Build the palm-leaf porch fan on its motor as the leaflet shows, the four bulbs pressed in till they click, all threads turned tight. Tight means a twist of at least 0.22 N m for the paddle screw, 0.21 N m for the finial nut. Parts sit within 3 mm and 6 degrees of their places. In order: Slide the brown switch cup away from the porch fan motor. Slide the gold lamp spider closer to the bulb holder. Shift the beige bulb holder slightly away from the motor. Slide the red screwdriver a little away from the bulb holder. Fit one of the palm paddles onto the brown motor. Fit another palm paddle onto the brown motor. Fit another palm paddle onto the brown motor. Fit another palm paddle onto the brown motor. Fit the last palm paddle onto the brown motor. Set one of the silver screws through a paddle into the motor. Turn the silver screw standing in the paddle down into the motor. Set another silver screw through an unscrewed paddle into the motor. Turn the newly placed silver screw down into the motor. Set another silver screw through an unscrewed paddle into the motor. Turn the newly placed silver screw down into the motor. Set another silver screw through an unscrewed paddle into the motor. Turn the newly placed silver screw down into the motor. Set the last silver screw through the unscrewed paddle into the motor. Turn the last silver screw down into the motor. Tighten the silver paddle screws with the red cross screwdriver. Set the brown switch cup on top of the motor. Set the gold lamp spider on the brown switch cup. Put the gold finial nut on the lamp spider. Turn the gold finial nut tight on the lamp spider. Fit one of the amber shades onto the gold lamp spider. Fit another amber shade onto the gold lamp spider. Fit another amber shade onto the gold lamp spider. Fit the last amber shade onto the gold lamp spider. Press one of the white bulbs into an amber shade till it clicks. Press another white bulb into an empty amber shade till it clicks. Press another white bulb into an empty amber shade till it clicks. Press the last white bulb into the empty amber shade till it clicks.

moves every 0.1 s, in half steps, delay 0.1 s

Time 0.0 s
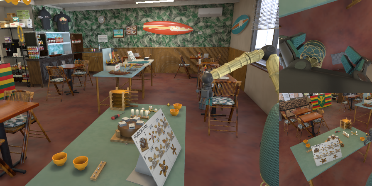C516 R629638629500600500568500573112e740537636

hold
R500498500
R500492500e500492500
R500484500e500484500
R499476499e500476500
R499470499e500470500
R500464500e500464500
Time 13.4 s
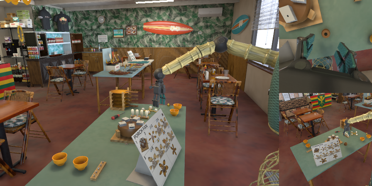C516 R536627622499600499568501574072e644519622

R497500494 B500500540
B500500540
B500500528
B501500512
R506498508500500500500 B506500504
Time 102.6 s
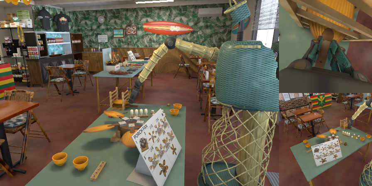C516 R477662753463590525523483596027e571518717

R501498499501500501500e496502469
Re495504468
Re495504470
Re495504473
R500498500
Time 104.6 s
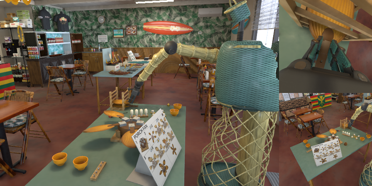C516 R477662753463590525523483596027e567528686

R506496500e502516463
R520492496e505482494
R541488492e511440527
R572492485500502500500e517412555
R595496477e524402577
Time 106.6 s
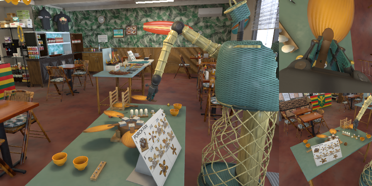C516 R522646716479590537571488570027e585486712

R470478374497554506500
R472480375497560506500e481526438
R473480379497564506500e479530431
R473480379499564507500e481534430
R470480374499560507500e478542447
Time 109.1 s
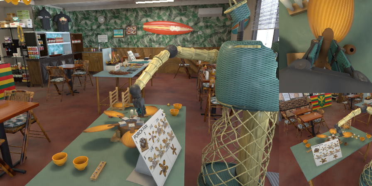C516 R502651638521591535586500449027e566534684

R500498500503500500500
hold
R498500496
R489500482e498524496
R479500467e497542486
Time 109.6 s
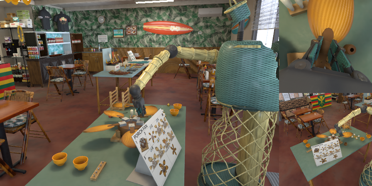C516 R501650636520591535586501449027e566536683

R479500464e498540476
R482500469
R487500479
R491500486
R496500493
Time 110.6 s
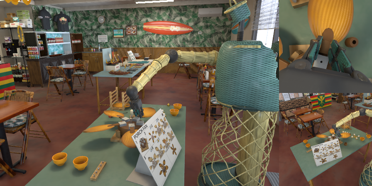C516 R496651629520591535586501449050e566543678

hold
hold
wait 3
R499502501
hold
hold
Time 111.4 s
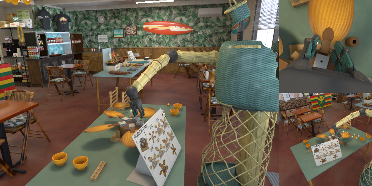C516 R496651629520591535586501449050e566544677

hold
R498480493
R492462488
R493456490500498500500
R496462502501494499500
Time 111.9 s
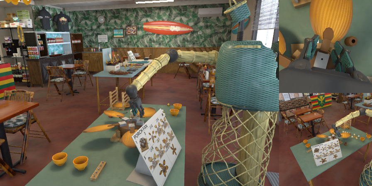C516 R495646627520591535586501449050e567541677

R494462530500482497500
R494462560498470496504
R489472591498460496500e502444571
R488488609498452496500e503448579
R486502618498452496500
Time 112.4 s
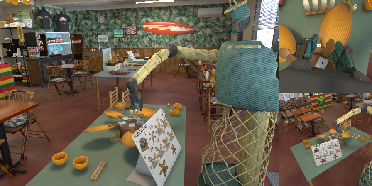C516 R493637642513591539596498473054e567529691

R486512618500456494500
R486516618500456494500
R487518616500452494500
R486516618501450496500e514478584
R487516619501450496500e517480581
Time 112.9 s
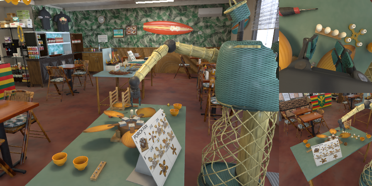C516 R489641675498591541598493518054e569523715

R487514616501450496500
R487516616504450496500
R484516617503450497500
R487518616503450497500
R487516616503450497500
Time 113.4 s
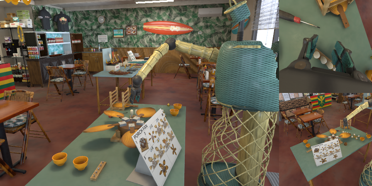C516 R485646707482590539578489561054e576521739

R487516616503452497500
R484520617503456497500
R487526611504458498500
R488538604504456498500
R490548592504454498500
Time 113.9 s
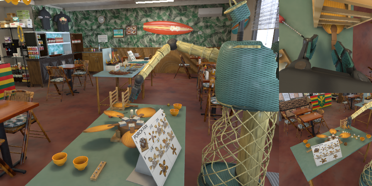C516 R481652738469590531544485588054e584525761

R492552564503466500500
R496550534501480501500
R496538513
R496522504
R497508500
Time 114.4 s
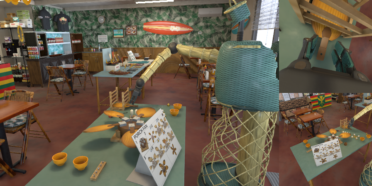C516 R479664751463589525524483596054e585533767

R500504500
R500500497500500500500
hold
R499500499
R494510500
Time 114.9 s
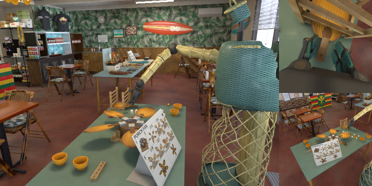C516 R479665751463589525524483596054e585534767

R489524503500498500500
R486532506
R488530508
R493518504
R499504501
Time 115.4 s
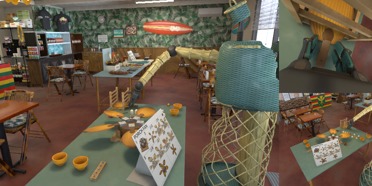C516 R476672753463589525523483596054e583541765

hold
R501498499501500501460
R500500500500500500460
R500500500500500500460
R500498500500500500460
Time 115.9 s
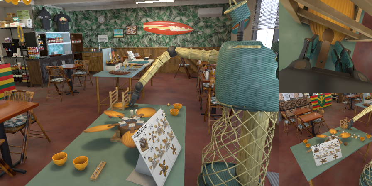C516 R476672753463589525523483596031e583540765

R501498499500500500490
R501498499500500500490
R501498499500500500490
hold
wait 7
R514492494
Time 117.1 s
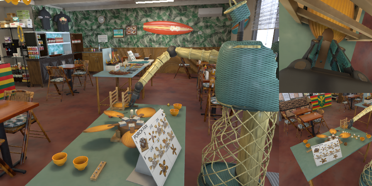C516 R476672753463589525523483596027e583540765

R532488492
R560490485
R586494479
R602496475501500501500
R607496474
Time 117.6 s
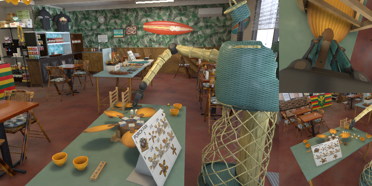C516 R492670749462589525523483596027e588530770

R609498474
R609498474e532478536
R604498474e534488540
R593490477
R565464484500496500500
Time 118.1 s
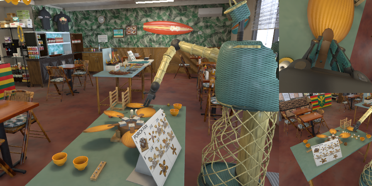C516 R521670742462589525523483596027e597524779

R535436486499488499500
R512410473499466499500e543424513
R500398453497440500500
R496406428496422499500
R495424408496416499500
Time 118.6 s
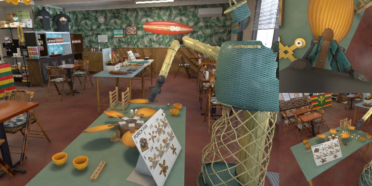C516 R527650734457590509490485598027e607503780

R494448407496428499500e491424431
R497468415496444499500e479444426
R496478419497450500500e470448409
R496484422499454499500e464446387
R496488419499460499500e459450366
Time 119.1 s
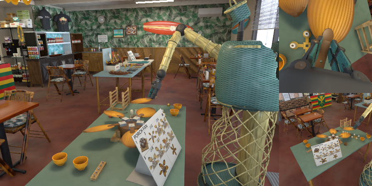C516 R527639710461590481436488576027e601485755

R496490419499464499500e463458361
R497492412499456499500e467472365
R498494394497442497500e469488372
R497494380497434497500e469500375
R497494374498432496500
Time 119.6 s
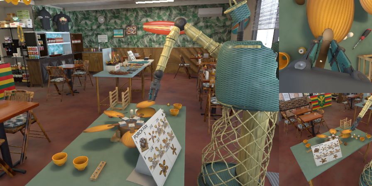C516 R526637685476591465408491539027e591478717

R496494373498432496500
R498496373497430497500e479524396
R499496376497432497500
R499494376499432499500e481534433
R498494373500430497500e475544468
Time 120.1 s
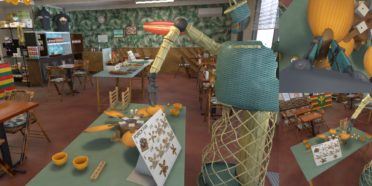C516 R526636650506591459404495473027e586485688

R497494374500432497500e467554491
R497496377498434496500e462566497
R497496377499438499500e459576497
R497502377499442499500e457590490
R497508377500440497500e457606479
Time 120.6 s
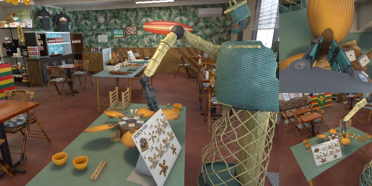C516 R525635616531591473439498421027e576503683

R499524390501442499500e458620472
R497542412500454500500e465622476
R497548445500470500500e475604482
R498544476e484572496
R497538494497496500500e488554510
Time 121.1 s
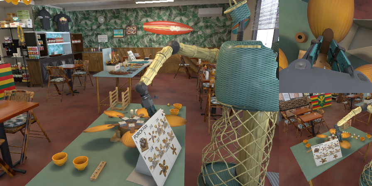C516 R524644593540591491477501403027e568531677

R493534502e491544513
R493524504e493530504
R497510500e499510501
Re500502500
hold
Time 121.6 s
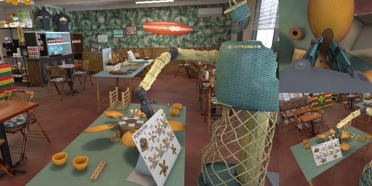C516 R523651593540591490477500403027e567538678

hold
R499498504
R497498509500500497500
R492498509
R487498505
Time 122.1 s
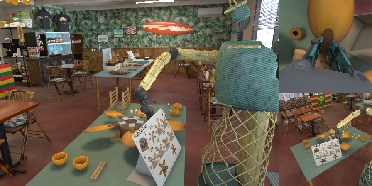C516 R523651594541591490477500403027e567538679

R490500502
hold
hold
hold
hold
R479500505
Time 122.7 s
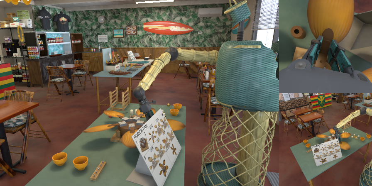C516 R521651595541591490478500403027e567539678

R461500510
R458500510
R464500510
R475500507
R485500505
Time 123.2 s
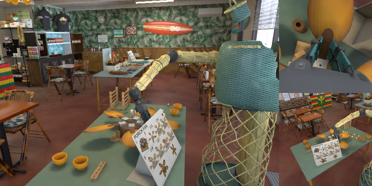C516 R512651597541591490477500403027e566545676

hold
hold
R499500501501500501523
hold
hold
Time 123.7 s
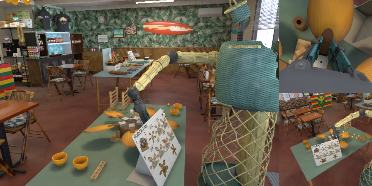C516 R511651597540591491477500403037e566545675

hold
hold
hold
R493482502
R486466503
R486460503
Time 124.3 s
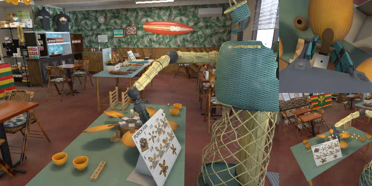C516 R509648598540591491477500403050e567543676

R493462502
R497448500
R500428500
R500406500
R500390500
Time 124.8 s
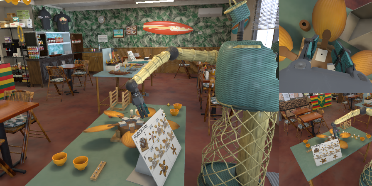C516 R508633598540591491477500403050e568532677

R500388500
R500390500
R499398501e512452511
R500414500
R500440500
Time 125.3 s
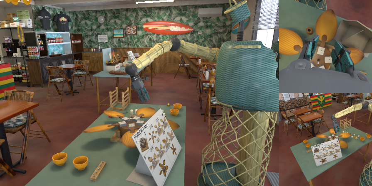C516 R508603598540591491477500403050e571517680

R500462500
R500484500
hold
hold
hold
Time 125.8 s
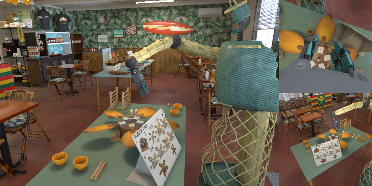C516 R508596598540591491477500403050e572514680

hold
hold
hold
R500502500
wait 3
B500500501
B500500506
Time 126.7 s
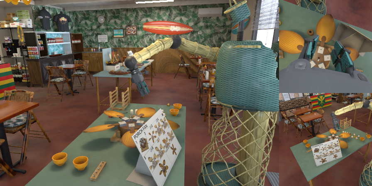C516 R508597598540591491477500403050e572515680

B500500515
B500500523
R501500496 B500500530
B500500537
B500500544
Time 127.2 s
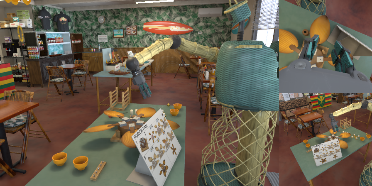C516 R513597580541591495487500401050e569515667

R500500497 B500500551
R501500496 B500500557
B500500562
B500500567
B500500572
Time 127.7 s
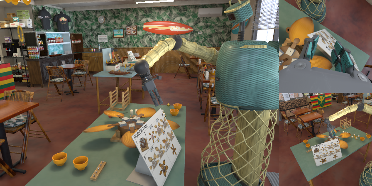C516 R531597539541591504509500400050e567515637

R501500499 B500500574
B500500579
B500500581
B500500582
B500500582
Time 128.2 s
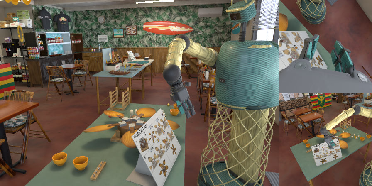C516 R569597493538591516538500408050e574515597

B500500583
B500500583
B500500580
B500500579
B500500575
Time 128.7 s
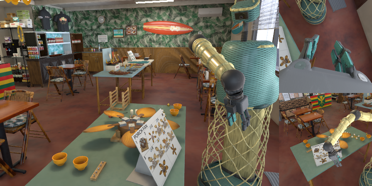C516 R621597460531591527565500424050e594515560

B500500572
B500500567
B500500563
B500500559
B500500552
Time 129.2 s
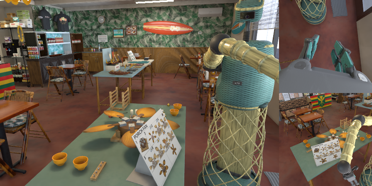C516 R669597446524591534582500442050e617515536

B500500545
R497498500 B500500538
R496498502 B500500532
B500500525
B500500516
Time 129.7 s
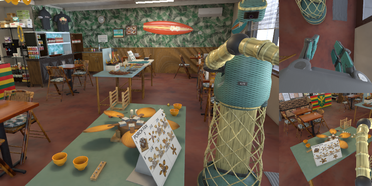C516 R696597443519591537589500454050e632515526

R497500500 B500500508
B501500503
B506500500
B513500499
B520500500
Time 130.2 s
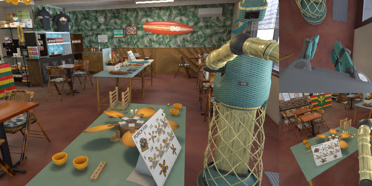C516 R697596441518591537590500455050e633515522

B526500500
B532500500
B538500500
B544500500
B548500500
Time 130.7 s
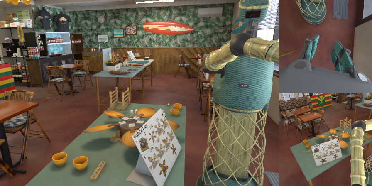C516 R690596424518591537590500456050e625515505

B552500500
B556500500
B559500500
B561500501
B562500501
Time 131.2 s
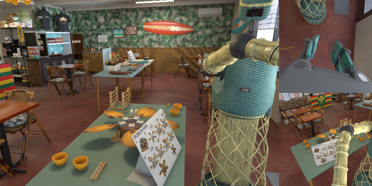C516 R677597395518591537590500456050e613515477

B564500500
B564500500
B562500501
B560500501
B558500500
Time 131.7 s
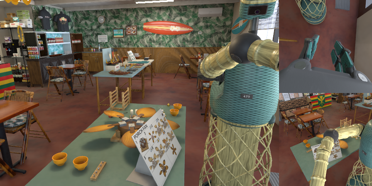C516 R664597364518591537590500456050e599515445

B555500500
B552500500
B547500500
B542500500
B536500501
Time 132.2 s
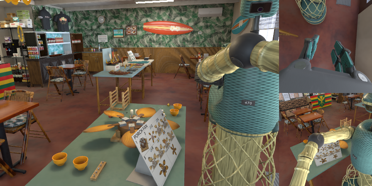C516 R653597339518591537590500456050e588515420

B531500501
B525500500
B518500500
B511500500
R502496504
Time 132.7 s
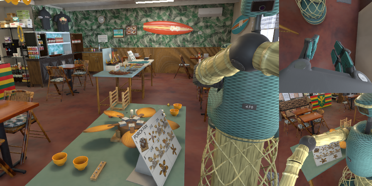C516 R648597328518591538590500456050e583515409

B501500495
B500500486
B500500476
R494500500 B499500467
B499500459
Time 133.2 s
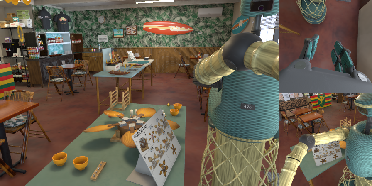C516 R635597328520591536587500450050e575515414

B500500451
R499498501 B500500443
B500500436
R496500502 B500500431
B500500426
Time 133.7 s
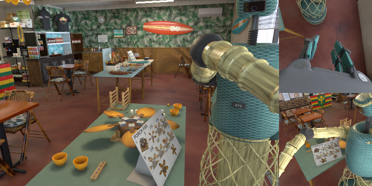C516 R591597337528591531574500432050e552514433

B500500422
B500500420
B500500420
B500500419
R501498501 B500500421
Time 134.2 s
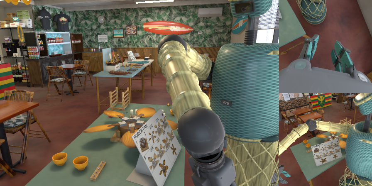C516 R537597363536591521550500413050e529515467

B500500424
B500500427
B500500432
B500500437
B500500444
